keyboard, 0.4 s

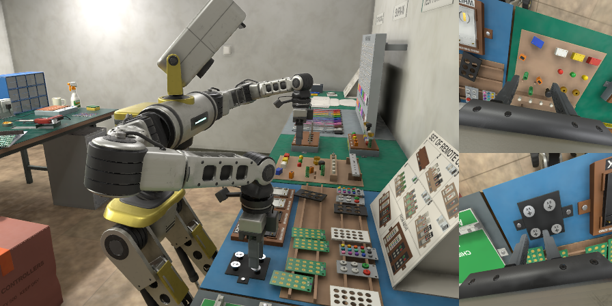R 54 457 675, 0 100 0, 31 0 95, 29. L 257 356 1280, 0 100 0, 25 0 97, 63. Base. Camera 1300, 0 30 95, 100 1 0

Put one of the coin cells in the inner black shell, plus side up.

R> f13 q1
